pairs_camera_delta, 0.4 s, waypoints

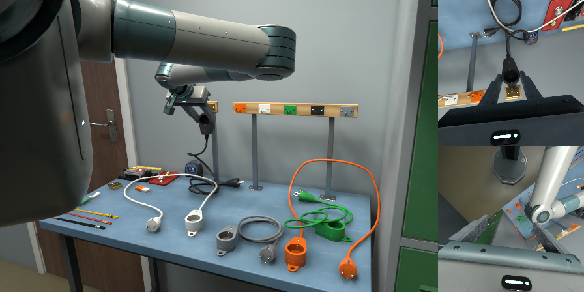R 157 -311 523, 4 96 28, -36 -25 90, 128. L -49 -96 1122, 34 42 84, -91 -7 40, 51. Camera 494, -5 -96 -28

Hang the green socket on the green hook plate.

R: position x=+0 y=+0 z=+0 rotation rx=+0.1 ry=+0.0 rz=+0.0 | L: position x=+0 y=+0 z=+0 grip=+47
